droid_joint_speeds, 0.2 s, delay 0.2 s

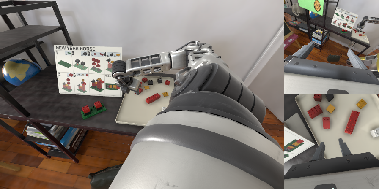R joints 28 79 -45 112 -129 91 117, 358 -481 95, 4 -45 -89, -100 -9 0, 46. L joints -29 48 57 107 124 -88 122, 318 401 276, 53 -78 -34, -82 -57 4, 110. Torso joints 395. Base. Head -62 43. Camera 80 -73 524, 35 -65 -68, -88 -48 0

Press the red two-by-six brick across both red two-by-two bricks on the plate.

[-0.26, 0.33, -0.19, -0.27, 0.33, -0.36, 0.58, 0.58, 0.00, 0.00, 0.00, 0.00, 0.00, 0.00, 0.00, 0.00, 0.000, 0.000, 0.000, 0.00, 0.00, 0.00]
